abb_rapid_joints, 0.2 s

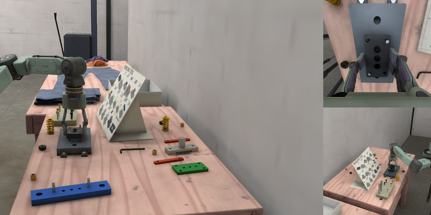R joints -70 104 73 126 -112 -95 43, 584 27 55, -1 1 -100, 98 -21 -1, 58. Torso joints 601. Base. Camera 346 -1298 497, 40 88 -25, 91 -40 4
MoveAbsJ [-70.3,104.4,73.1,126.3,-111.8,-95.3,43.1], vmax, fine, tool0;
g_MoveTo 57.7;
Set_torso [601.3];
Set_base [0.0,0.0,0.0];

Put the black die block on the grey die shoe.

MoveAbsJ [-70.4,104.1,73.0,126.3,-111.8,-95.1,43.1], vmax, fine, tool0;
g_MoveTo 73.1;
